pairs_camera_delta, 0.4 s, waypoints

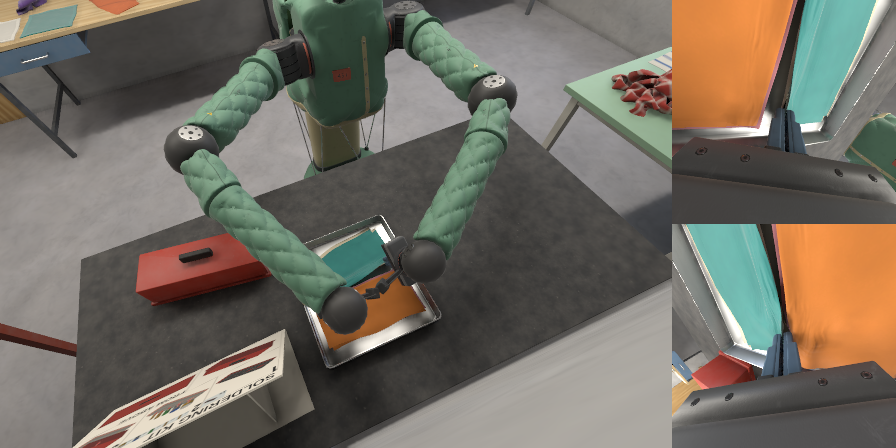R -23 185 805, -19 10 98, 46 89 -1, 3. L 142 98 847, -18 10 98, -46 -89 1, 2. Base. Camera 805, -8 -53 -84

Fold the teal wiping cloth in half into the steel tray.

R: position x=-1 y=+0 z=-2 rotation rx=+0.0 ry=-0.1 rz=+0.0 grip=+13 | L: position x=+1 y=+0 z=-2 rotation rx=+0.1 ry=+0.0 rz=+0.0 grip=+13 | base forward=+0 left=+0 turn_left=+0.0
